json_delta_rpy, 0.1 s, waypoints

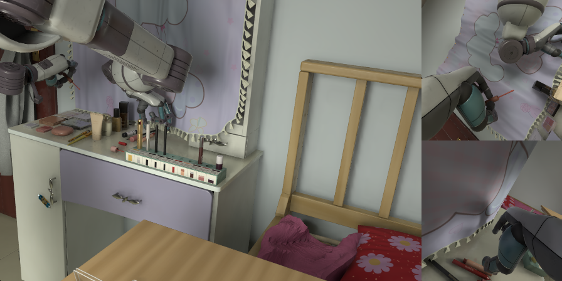R 782 42 64, 16 -10 -98, 11 -99 12, 44, tips 21 14 150, 22 102 151, 9 55 93. L 638 346 215, 80 35 -49, -59 31 -75, 0, tips 24 -43 132, 27 -70 134, 9 -56 79. Base. Camera -440 -879 551, 82 46 -33, 51 -86 8

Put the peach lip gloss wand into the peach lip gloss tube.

{"right": {"position": {"x": 3.2, "y": 3.7, "z": -14.5}, "rotation": {"roll": 0.4, "pitch": -0.5, "yaw": -0.9}, "thumb": {"thumb_x": 0.0, "thumb_y": -0.2, "thumb_z": 0.0}, "index": {"index_x": -0.2, "index_y": 0.0, "index_z": -0.5}, "middle": {"middle_x": 0.0, "middle_y": -0.4, "middle_z": -0.8}}, "left": {"position": {"x": -0.7, "y": -1.0, "z": 1.0}, "rotation": {"roll": -0.4, "pitch": 0.3, "yaw": -0.2}, "thumb": {"thumb_x": 0.8, "thumb_y": -6.0, "thumb_z": -2.9}, "index": {"index_x": 1.2, "index_y": 6.5, "index_z": -3.1}, "middle": {"middle_x": 0.0, "middle_y": -0.1, "middle_z": 0.0}}, "base": {"forward": 0.1, "left": -0.6, "turn_left": 0.0}}
